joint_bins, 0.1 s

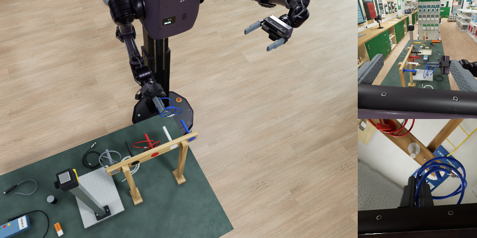R joints -32 -7 4 136 -8 -13 -48, 490 -228 1215, 100 0 0, 0 69 -72, 5. L joints 53 66 -24 103 -48 50 -113, 502 168 1473, 14 -99 -7, -98 -13 -12, 110. Torso joints 916. Base. Camera 1031 -470 2174, -42 26 -87, 44 89 5

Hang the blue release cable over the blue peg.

137 131 121 121 137 127 127 14 128 128 128 128 128 128 128 255 128 128 128 128
